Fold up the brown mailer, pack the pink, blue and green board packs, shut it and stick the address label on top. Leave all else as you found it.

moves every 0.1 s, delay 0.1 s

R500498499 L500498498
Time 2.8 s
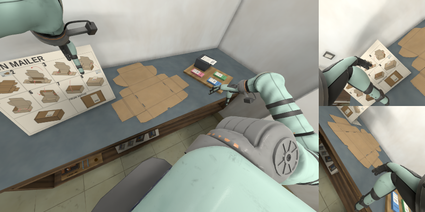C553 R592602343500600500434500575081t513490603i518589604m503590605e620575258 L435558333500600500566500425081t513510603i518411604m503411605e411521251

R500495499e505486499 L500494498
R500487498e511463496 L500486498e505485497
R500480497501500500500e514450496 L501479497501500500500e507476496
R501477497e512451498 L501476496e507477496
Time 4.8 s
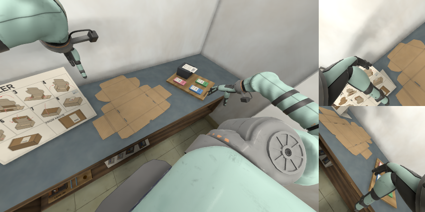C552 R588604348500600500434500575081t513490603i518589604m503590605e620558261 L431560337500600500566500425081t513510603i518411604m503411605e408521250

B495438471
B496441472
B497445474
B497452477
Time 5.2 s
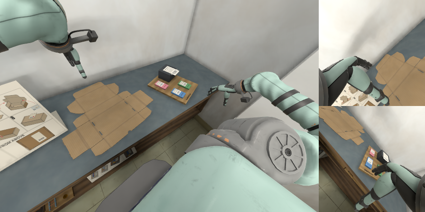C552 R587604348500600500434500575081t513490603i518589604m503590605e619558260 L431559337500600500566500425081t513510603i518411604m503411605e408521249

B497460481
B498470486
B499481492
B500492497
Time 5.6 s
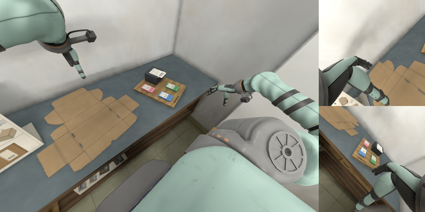C552 R586604348500600500434500575081t513490603i518589604m503590605e620558260 L430559336500600500566500425081t513510603i518411604m503411605e408521250

hold
hold
hold
hold
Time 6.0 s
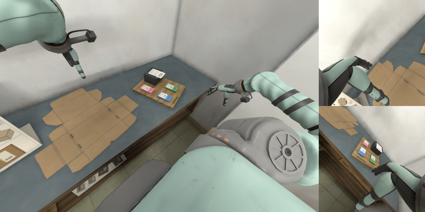C552 R587603348500600500434500575081t513490603i518589604m503590605e624558262 L431560337500600500566500425081t513510603i518411604m503411605e411521253

hold
hold
hold
hold
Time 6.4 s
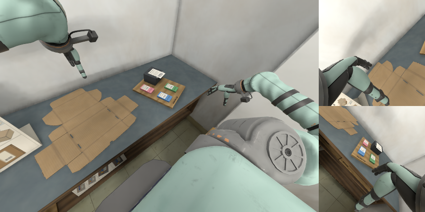C552 R587604348500600500434500575081t513490603i518589604m503590605e622558262 L431560337500600500566500425081t513510603i518411604m503411605e411521253

L499500497
L500504496498503498500
L500512493496507496500
L499521489494511493500e485522496
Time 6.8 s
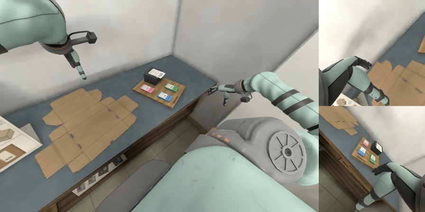C552 R587604348500600500434500575081t513490603i518589604m503590605e623558262 L431561336502600498564497423081t513510603i518411604m503411605e410522253

L497528484493516490500e479532493
L495533479493520488500e474540486
L493535473494523486500e472547480
L491536468497526485500e472553473
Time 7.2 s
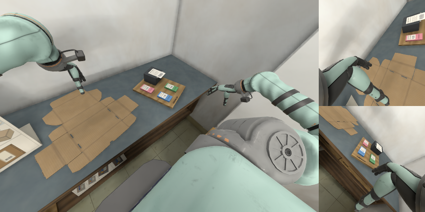C552 R587603348500600500434500575081t513490603i518589604m503590605e623558262 L430575328515598486540481410081t513510603i518411604m503411605e401534248

L488536464501527485500e474558465
L484535461505527486500e478560457
L479533457510525488500e483559449
L476531453514523491500e488555442
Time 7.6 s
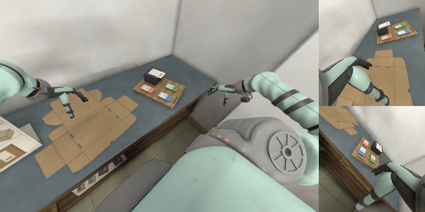C552 R587604348500600500434500575081t513490603i518589604m503590605e623558262 L425591313528594481497481402081t513510603i518411604m503411605e390559233

L474530450516520495500e494549438
L474528449517517499500e501542436
L476524449517515503500e506533437
L478520451516512506500e509525440
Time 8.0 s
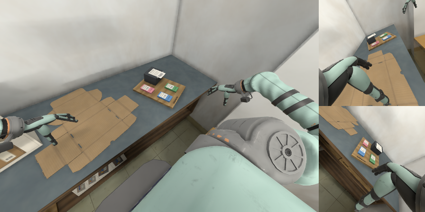C552 R588604349500600500434500575081t513490603i518589604m503590605e623558262 L414604292529596497469506405081t513510603i518411604m503411605e387581206

L481517454514510507500
L485514459512509508500
L488510466509507509500
L492506473506505508500
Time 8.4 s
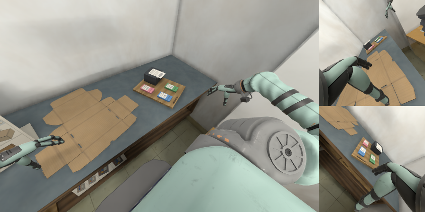C552 R587604349500600500434500575081t513490603i518589604m503590605e623558263 L406611274518597514454521414081t513510603i518411604m503411605e391590181

L495504481504504505500
L497502490502503503500
L499500496
L500499499500500500500
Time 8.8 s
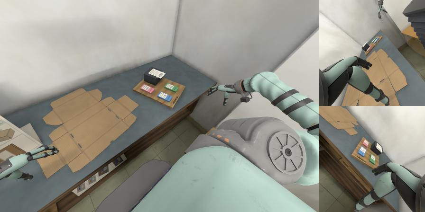C551 R587604349500600500434500575081t513490603i518589604m503590605e623558263 L403613268512597519448522418081t513510603i518411604m503411605e394590172

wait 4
L500498499
hold
L500498499
hold
hold
R481500499500492501500t500503501i500497501m500497500e498518509 L501502499t500497501i500503501m500503500
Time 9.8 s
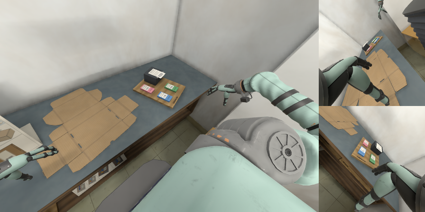C552 R587604349500600500434500575081t513490603i518589604m503590605e623558263 L403613268512597519448522418081t513510603i518411604m503411605e394590171

R461502499500484503500t500509501i500491501m500491500e493536518 L501506499t500492501i500509501m500509500
R454502500500482503500t500512501i500489501m500488500e490539524 L501507500t500488501i500511501m500512500
R454501501500482503500t500512500i500488500m500488500e491527527 L501507501t500488500i500512500m500512500
R454501500500481503500t500511500i500489500m500488500 L501507500t500489500i500511500m500512500
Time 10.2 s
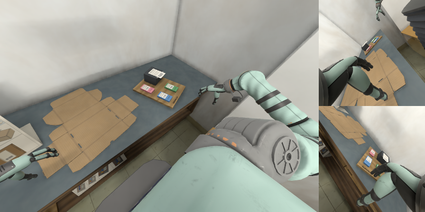C552 R571605349497600500419497559068t513499605i518579606m503580605e620570269 L404615268512597519448522418068t513501605i518421606m503420605e395592171

R454502499500481503500t500511500i500489500m500488500 L501507499t500489500i500511500m500512500
R454502499500482503500t500513500i500489500m500488500 L502507499t500486500i500511500m500512500
R455501499500482504500t500512500i500489500m500488500 L502507500t500488500i500511500m500512500
R455501500500482504500t500511500i500488500m500488500 L501506500500501500500t500489500i500512500m500512500
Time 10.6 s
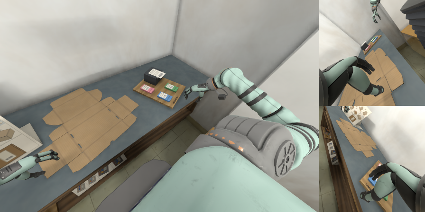C552 R551606349493600498406494534041t513512605i518566606m503566605e618574283 L405619268512597519448523418041t513487605i518434606m504434605e397594171

R455502500500482503500t500509500i500494500m500495500 L501506499t500492500i500506500m500505500
R454502499500481503500t500503500i500495500m500495500 L501507499t500497500i500505500m500505500
R454501499500481504500t500501500m500499500e478508538 L502507499t500497500
R455501500500482504500t500504499i500494499m500496499 L502507499t500495499i500506499m500503499
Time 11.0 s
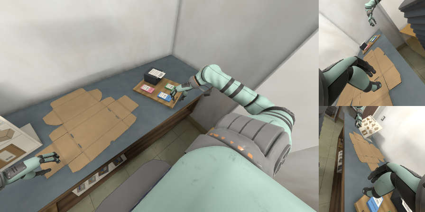C552 R531608349490599496401490505023t513521605i518557606m503557605e611575300 L405623268512597519447522418024t513479605i518443606m504443605e398595171

R455502499500482504500t500502500i500499500m500499500 L502507499t500498500i500501500m500501500
R454502499500482504500 L501507499
R454501500501482504500i500502500 L501506500i500498500
R454501500501482504500 L502506500
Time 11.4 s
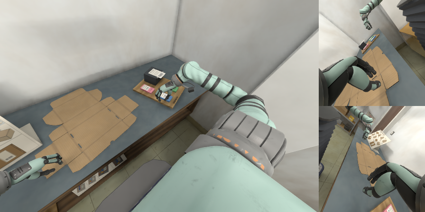C552 R510609349487599492404485478020t513523605i518555606m503556605e598578316 L406626268512597519447522418019t513477605i518445606m504444605e400597171

R454502499500482504500e454516528 L502507499
R454502499500482504500e450516525 L501507499
R454502499500482503500e448512522 L501507499
R454505499501482503500 L502507499
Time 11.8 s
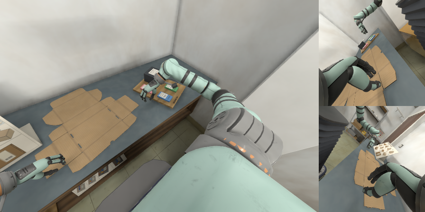C552 R490611349485598488415481452020t513523605i518556605m503556605e579584329 L406630268512597519447522418020t513477605i518444605m504444605e401599171

R456511498501483504500 L502507499
R464525495501486503500 L502507499
R474539493500490502500 L502506499
R486547491500494501500 L502506500
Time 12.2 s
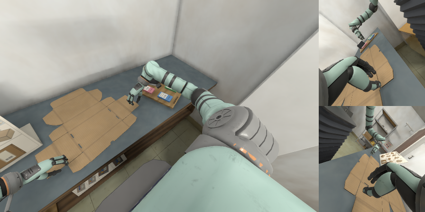C552 R473620347485598484430478433020t513523605i518556605m503556605e557589335 L407634268512597519447522418020t513477605i518444605m504444605e403601171

R496548491501498501500 L502506500
R500531494
hold
hold
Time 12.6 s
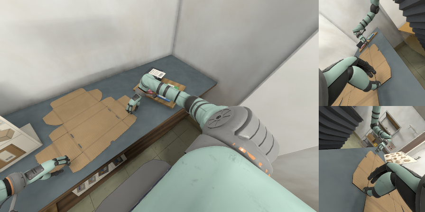C552 R470636345484597484432477430020t513523605i518556605m503556605e550597330 L407636268512597519447523418020t513477605i518444605m504444605e404602172

hold
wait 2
R502497499
hold
hold
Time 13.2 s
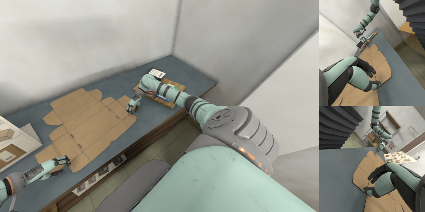C552 R470636345484597484432478430020t513523605i518556605m503556605e551597330 L407636268512597519447523418020t513477605i518444605m504444605e404602172

hold
R500504499 L501507500
R500509498 L502515500
R500511498 L503517499
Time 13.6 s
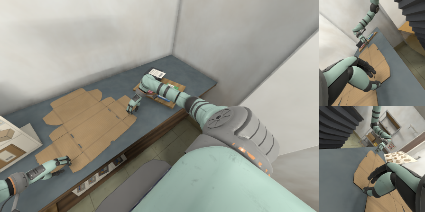C552 R470637345484597484432477430020t513523605i518556605m503556605e550597329 L407639268512597519447523418020t513477605i518444605m504444605e405602172

R500511498 L503515499
R500511497 L502508499
R500510497 L502504499
R500506499
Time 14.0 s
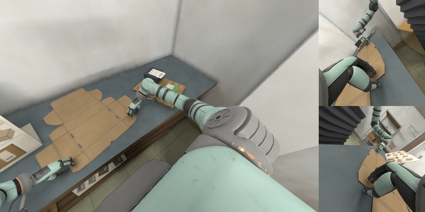C551 R469643344484597484432477430020t513523605i518556605m503556605e549600328 L408643268512597519447522418019t512476604i518444605m504444605e407605173

hold
L501504501
Lt502502500
R500503499
R500501499 L501501501
R500498499t500498500 L502498501t502502501
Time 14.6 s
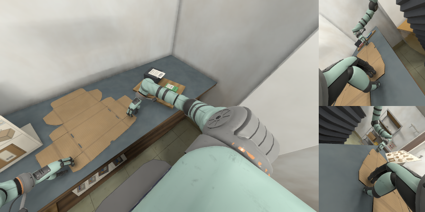C551 R469643344484598485432478430019t513524604i518556605m503556605e548600328 L408643269512598518447522418019t512476604i518444605m504444605e406605173

R497498496 L504498503
R495498493 L507498506t501501501
R496498492 L508499506
R497499494 L506500505t501498500
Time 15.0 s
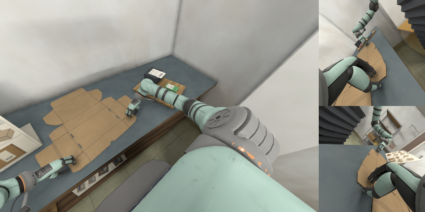C552 R468642342484598484432478430021t513522604i518556605m503556605e549600328 L410642270512598518447522418023t513480605i518444605m504444605e407605174

R497499495t500501500 L505500505t501497500
R497498495 L505500504t501496500
Rt500502500 L504499502t501495500
R500498498t500503500 L502499501t501493499
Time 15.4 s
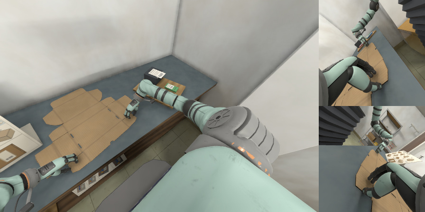C552 R467642340484597484432478430023t513520605i518556605m503556605e548601327 L411642272512598518447522418025t512482605i518444605m504444605e407605175

R503498497t500504500 L502499500501501500500t501493499
R506498493500502500500t500505500 L502499498501503500500t501493498
R511499489500504500500t501506499 L503499496500504500500t501493498
R515499485499506500500 L504499496500505500500t501493498
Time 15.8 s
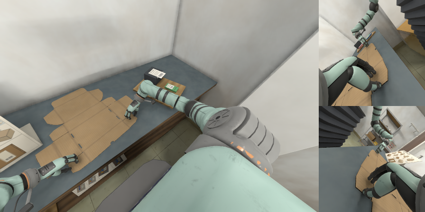C552 R468642338484598485431478432024t511519605i518556605m503556605e551601326 L411642271512597519445522420022t513479605i518444605m504444605e407605175

R518499481499507500500t503507499 L504498495500507500500
R519499478499508500500t503507499e528509482 L505498495500508499500t501493499
R518499479500507501500t503508498 L505498496501507499500
R515499482500506501500 L504498496501506500500t501492499
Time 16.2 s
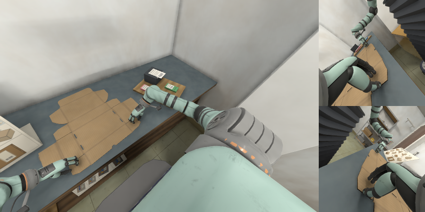C552 R476642331483598486423478440023t511520605i518556605m503556605e562604321 L413642269514597517437522425022t513479605i518444605m504444605e405604175

R510499487499504500500t503509498 L503499497500504500500
R506499491499503500500t503509498 L502499499500503500500t501491498
R503499495
R501499497t503510498
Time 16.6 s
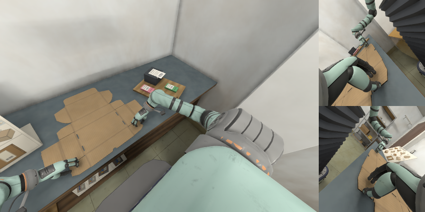C552 R480642326482598488420478444023t512521605i518556605m503556605e570606316 L413642268515598517433522429022t512479605i518444605m504444605e404603176

L502499500t501491497
Rt503511498
Lt502490497
R499500498499499500500t503512497 L503499501500499499500
R498500497499497500500 L503499501500498499500
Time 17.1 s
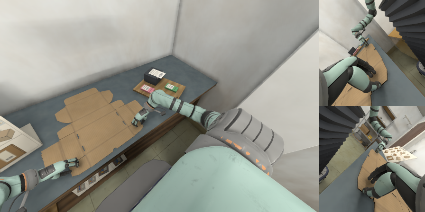C552 R480642326482598487420478444022t513521605i518556605m503556605e571606315 L413642268515598516433522429022t512479604i518444605m504444605e404603176

R498495497 L503495501t502489498
R497490497t503513497 L503490501t503488498
R497485496499500502500t502514497 L504484502502500498500
R496482495497500504500t501515496 L505481503504500497500t503486497
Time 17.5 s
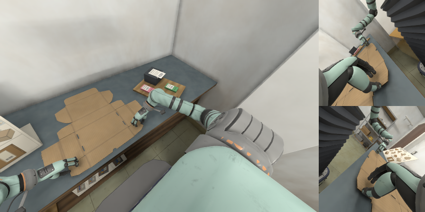C552 R480640326482598487421478443023t514520605i518556605m503556605e570605317 L413640268515597516435522428024t512481605i518444605m504444605e404603175

R495480494496500506500 L507479504505500495500t503485497e502503501
R493480493495500508500t502517496 L508480505507500494500t503483496e504505501
R491482492493500509500 L510482507508500492500e506506501
R494487494492500509500t502517495 L508486505508500492500t504482496
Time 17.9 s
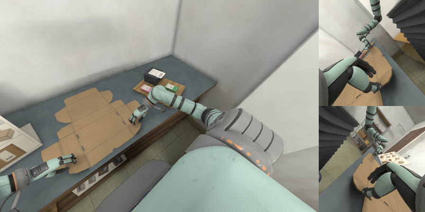C552 R477631324474595482423468444023t513520605i518556605m503556605e571604318 L415631271521595524436532430024t512481605i518444605m504444605e403603175

R508498507494500507500t501517495 L493497493507500494500t504481495
R522509520497500504500t501513496 L478508480504500496500
R523518520499500502500t499497501 L478518479t500501500
R516526513t499489504 L486526485t498510503
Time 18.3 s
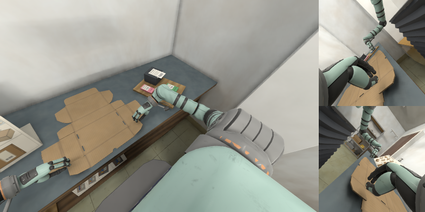C552 R483631328466591475426458447007t514536600i518556605m503556605e574604315 L411632266528591531439542433007t515463601i518444605m504444605e406603171

R507525505t499488504 L495525493t498513504
R501519500t499491502e493509493 L500519499
R499510499 L501510501
R500502499
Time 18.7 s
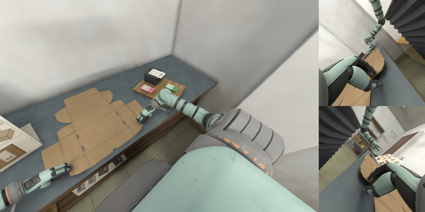C552 R485642330466591475427458447019t513524604i518556605m503556605e573607313 L408642264528591531439542433018t513475604i518444605m504444605e409606171

hold
L501499499
hold
hold
R491499490 L510499508t500501500
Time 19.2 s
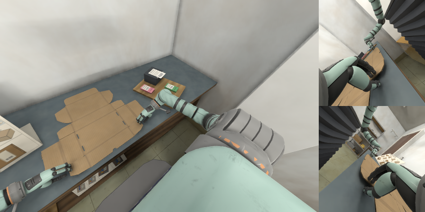C552 R485642330466591475426458447020t513523604i518556605m503556605e572607312 L408642264528591531439542433019t513476605i518444605m504444605e409606171

R482499481500500501500 L519498515
R485493484 L517493513501501499500
R491486490 L510487508
R493481492500500499500 L508481506500500501500
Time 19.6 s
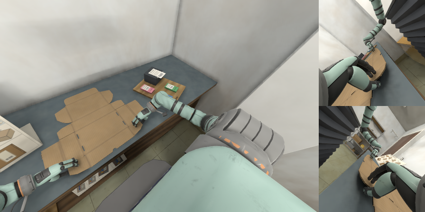C552 R479640324466591475427458447020t513523604i518556605m503556605e570609311 L414640269529590531439543433020t513477605i518444605m504444605e410608173

R492479491501500498500 L510478507498500502500
R484478484503500497500 L517477514497500503500
R476479477504500495500 L525479521496500504500e492499521
R471487474505500493500e476502509 L530488526494500505500e494501529
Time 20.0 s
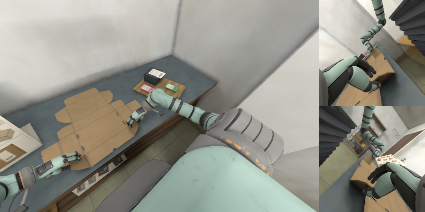C552 R473632319470593478425463446022t512522604i518556605m503556605e569607314 L420631274525593528437538432021t513478605i518444605m504444605e406605176

R470498473505500492500t501502500 L531498527492500506500t500498499e496502534
R473509474505500493500 L528509524493500507500
R478518478505500493500t501503500 L524518520494500506500
R484522485505500495500 L517522513495500505500t500498500
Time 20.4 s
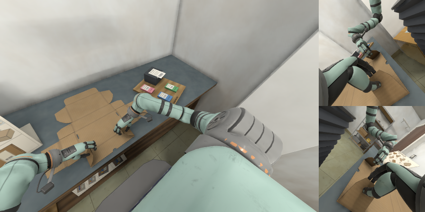C552 R461633308481597486421476443021t513522605i518556605m503556605e558608317 L432633285516597517434524428021t513478604i518444605m504444605e405606189

R492519491504500497500 L510519507497500504500
R502492500502500498500t500502500 L500493498t500498500
R511464509 L490464490
R514455520500501500500e510479523 L479455488500499500500e477478493
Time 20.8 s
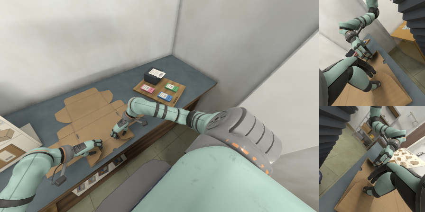C552 R459635307486598490420483442019t513524605i518556605m503556605e553609317 L434635287512598513433518428019t513476604i518444605m504444605e406607195

R512460529499503501500t500499500 L471460490500497500500t500501500e479478493
R503475539499505501500 L462475500500495499500e484483497
R494490548499508501500 L454490510501492499500e490489504
R488499551499509501500 L451499517501491499500e495494509
